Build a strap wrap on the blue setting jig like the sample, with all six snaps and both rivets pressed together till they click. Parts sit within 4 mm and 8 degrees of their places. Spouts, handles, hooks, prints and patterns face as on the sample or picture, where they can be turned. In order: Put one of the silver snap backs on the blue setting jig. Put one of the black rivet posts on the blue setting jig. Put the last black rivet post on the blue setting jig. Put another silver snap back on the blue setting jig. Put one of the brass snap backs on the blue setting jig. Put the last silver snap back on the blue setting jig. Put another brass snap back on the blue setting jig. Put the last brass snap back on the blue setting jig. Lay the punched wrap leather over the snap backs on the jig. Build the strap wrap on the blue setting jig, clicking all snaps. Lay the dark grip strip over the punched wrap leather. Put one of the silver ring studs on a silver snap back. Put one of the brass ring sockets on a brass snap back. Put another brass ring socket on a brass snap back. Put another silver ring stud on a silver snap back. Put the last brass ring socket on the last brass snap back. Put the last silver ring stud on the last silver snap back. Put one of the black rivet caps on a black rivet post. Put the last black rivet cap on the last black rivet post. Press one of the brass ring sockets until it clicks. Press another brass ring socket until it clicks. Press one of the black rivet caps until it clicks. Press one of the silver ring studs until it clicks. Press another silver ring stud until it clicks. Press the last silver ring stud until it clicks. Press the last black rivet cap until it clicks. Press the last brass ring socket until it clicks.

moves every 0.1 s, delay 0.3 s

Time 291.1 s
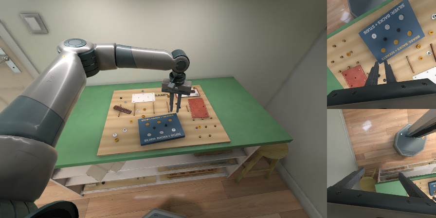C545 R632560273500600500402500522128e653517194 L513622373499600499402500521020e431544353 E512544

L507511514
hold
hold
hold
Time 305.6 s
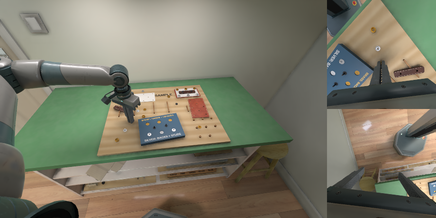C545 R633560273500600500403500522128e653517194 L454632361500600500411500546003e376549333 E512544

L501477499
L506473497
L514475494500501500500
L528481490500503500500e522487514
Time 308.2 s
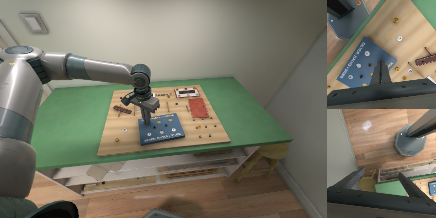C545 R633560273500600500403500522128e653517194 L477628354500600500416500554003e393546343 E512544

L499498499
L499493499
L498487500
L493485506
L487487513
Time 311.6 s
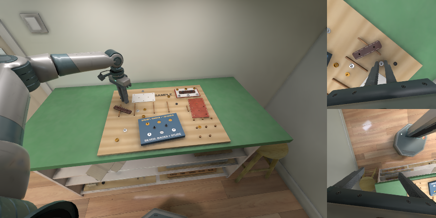C545 R633560273500600500403500522128e653517194 L439632400500600500421500561020e383550338 E512544

L500498499
L500493499
L501485498
L505475493
L512469486
L523470474500501500500e500485499
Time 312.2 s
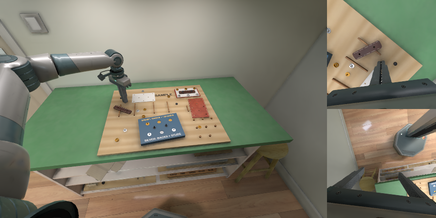C545 R633560273500600500403500522128e653517194 L439632400500600500421500561003e383550337 E512544

L533476464e504484501
L539486458500502500500
L541494456499502500500
L542498455499502500500
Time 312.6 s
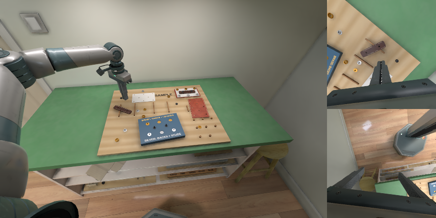C545 R633560273500600500402500522128e653517194 L443623396500600500421500561003e382546337 E512544

L542499455499502499500
L542499454499502499500
L542499454499502499500e523496512
L542500454499502500500e525495513
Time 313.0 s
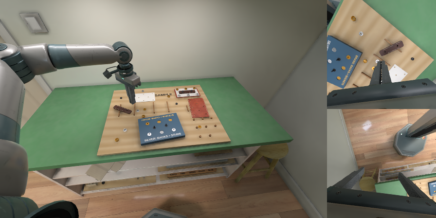C545 R633559273500600500403500522128e653516194 L457619381499600501422499563003e384542338 E512544

L542500455e529495514
L542500455500502499500e532497514
L542500456500502499500e534496514
L539502458499502499500
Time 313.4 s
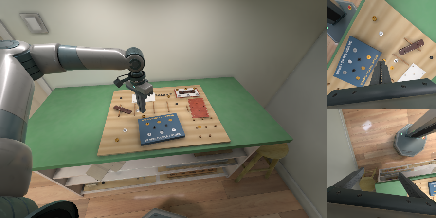C545 R633560273500600500403500522128e653517194 L472619365499600500424499565003e391541342 E512544

L534504462499502500500
L525505471
L516505481
L507504490
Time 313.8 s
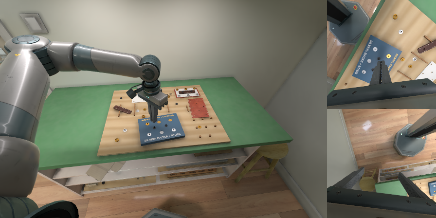C545 R633560273500600500403500522128e653517194 L487619349500600501425499567003e403540347 E512544

hold
L500500499
hold
hold
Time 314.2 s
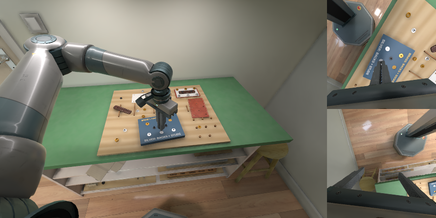C545 R632560273500600500403500522128e653517194 L495621341499600500426500568003e411541349 E512544

hold
L499509500
L499518500
L499521500
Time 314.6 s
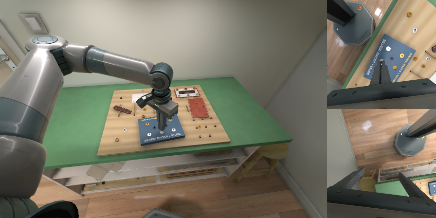C545 R632560273500600500403500522128e653517194 L495621341500600500426500567003e412541349 E512544

L499515499
L499507499
hold
L499501499
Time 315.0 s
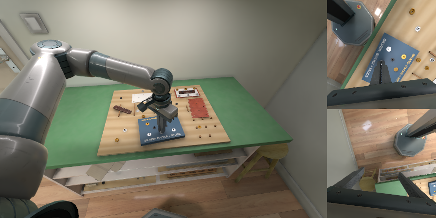C545 R632560273500600500403500522128e653517194 L495627341500600500426500567003e412544350 E512544

hold
hold
L499498499
L498496499
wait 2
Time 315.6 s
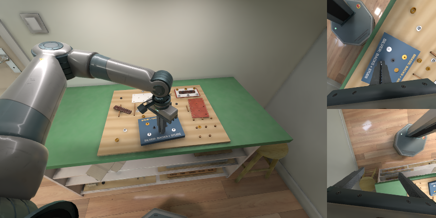C545 R632560273500600500402500522128e653517194 L495628341500600500426500567003e412545350 E512544

L499500500
L499502500
L499503500
L499502499
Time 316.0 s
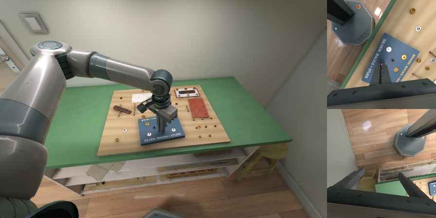C545 R632560273500600500403500522128e653517194 L495627341500600500426500567003e412545350 E512544

L499501499
hold
hold
hold
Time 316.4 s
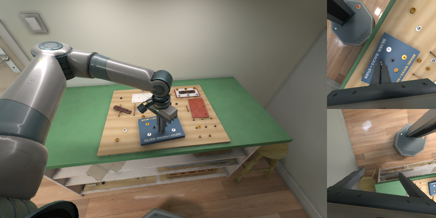C545 R632560273500600500403500522128e653517194 L495628341500600500426500567003e412545350 E512544

L499499499500500499517
hold
hold
hold
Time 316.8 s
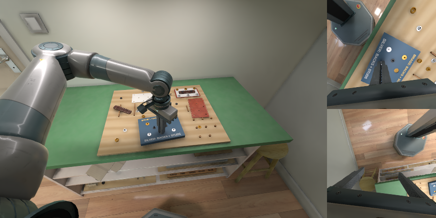C545 R632560273500600500403500522128e653517194 L495628341500600500426500567003e412545350 E512544

hold
L499493500
L499486501
L495482507
L489484515500501500500
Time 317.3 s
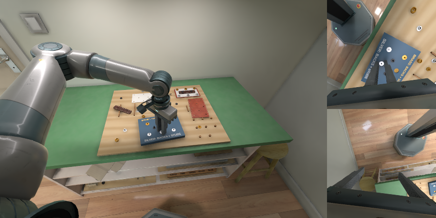C545 R632560273500600500403500522128e653517194 L495628341500600500426500568020e412546350 E512544

L481489529500502500500e483494494
L474495541500503500500e476496492
L469498550500503500500
L467500552501503500500
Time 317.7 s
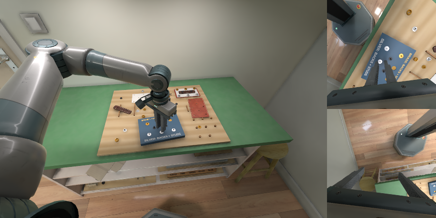C545 R632560273500600500403500522128e653517194 L493623343500600500426500568020e409543349 E512544

L467501553501503500500
L467504552501503500500
L469506549501503500500
L472508543501503501500
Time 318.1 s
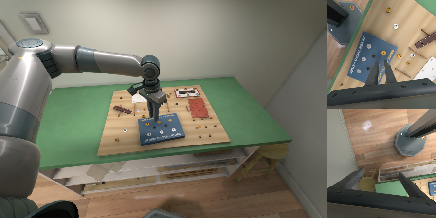C545 R632560273500600500402500522128e653517194 L484622360500600499429501570020e401543346 E512544

L479509533
L485510522
L492508511
hold
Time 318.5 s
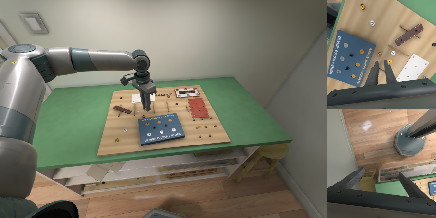C545 R633560273500600500403500522128e653517194 L473625378501600499432501573020e396546344 E512544

L499500500
hold
hold
L500506500500500499500e502501501
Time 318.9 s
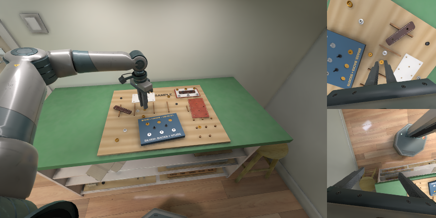C545 R633560273500600500403500522128e653517194 L470628384500600500432500574020e395548344 E512544

L500512500
L500514500
L499510499
L499505499
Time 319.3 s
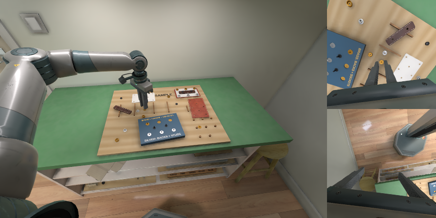C545 R633560273500600500402500522128e653517194 L470628384500600500432500574020e395547344 E512544

hold
hold
hold
L499499499500500500480
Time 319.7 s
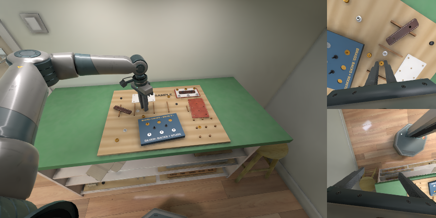C545 R633560273500600500403500522128e653517194 L470632384500600500432500574020e396549344 E512544

hold
hold
hold
L499496499
L499489500
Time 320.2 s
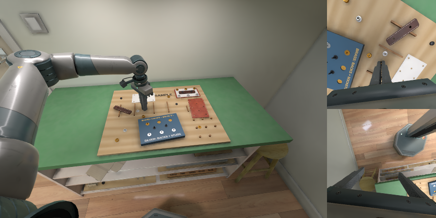C545 R633560273500600500402500522128e653517194 L470632384500600500432500574003e396549344 E512544

L502481497
L507474491500501500500
L514472480500502500500
L523475469500503500500
L530483461500504500500e515488505
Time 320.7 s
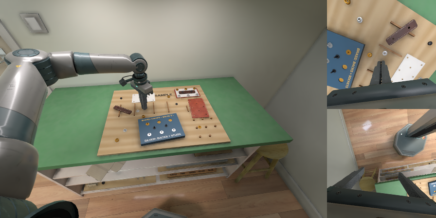C545 R633560273500600500403500522128e653517194 L470629383500600500432500574003e395548344 E512544

L534491457499504500500e519492507
L533498457499504500500e522494508
L530501460499504500500
L524502467
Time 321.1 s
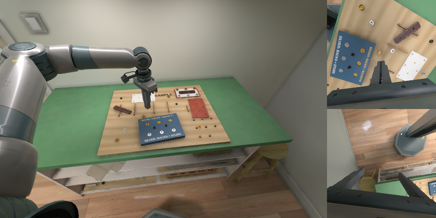C545 R633560273500600500403500522128e653517194 L477621374500600501435500576003e398543345 E512544

L517503476500502500500
L510502486
L504501493
hold
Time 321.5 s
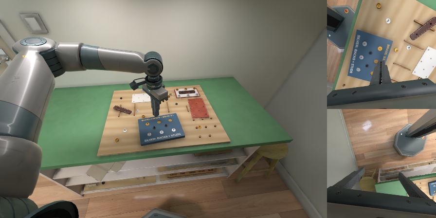C545 R633560273500600500403500522128e653517194 L489621360500600500438500579003e405541348 E512544

hold
hold
L499509500
L499518500500500499500
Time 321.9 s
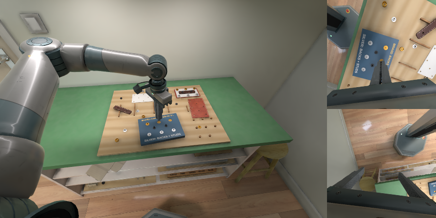C545 R632560273500600500402500522128e653517194 L491621357500600500439500579003e408542348 E512544

L499521500
L499516500
hold
L499503499
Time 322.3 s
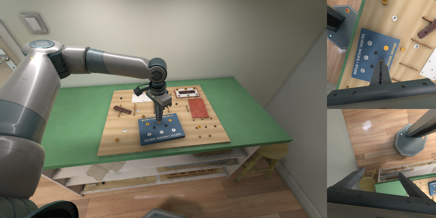C545 R632560273500600500403500522128e653517194 L491626357500600500439500579003e408544349 E512544

hold
hold
hold
L499499499500501500517
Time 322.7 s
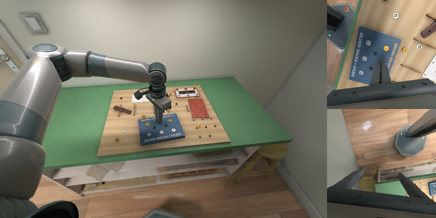C545 R633560273500600500403500522128e653517194 L491629357500600500439500579003e408546349 E512544

hold
hold
hold
L499495500
L499486500
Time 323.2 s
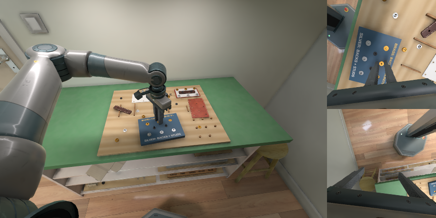C545 R632560273500600500403500522128e653517194 L491629357500600500440500580020e408546349 E512544

L504481499
L512483498
L528489496500501500500e529492507
L545493496500502500500e545493510
L558496495500503500500
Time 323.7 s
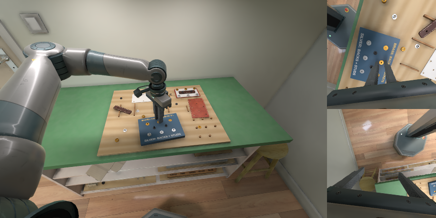C545 R633560273500600500403500522128e653517194 L492625357500600500440500580020e408545349 E512544

L564498493500503500500
L566500493500503500500
L566501493500503499500
L563503494500503499500e565504499
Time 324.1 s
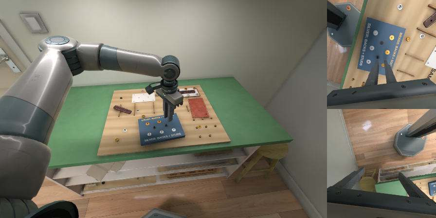C545 R633560273500600500403500522128e653517194 L506622356500600500441500581020e422542351 E512544

L558506494500503499500
L547510495
L534513496501502499500
L519512497
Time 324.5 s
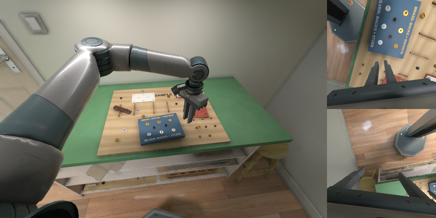C545 R632560273500600500402500522128e653516194 L529622353500600499444501583020e445543353 E512544

L508507498
hold
hold
hold
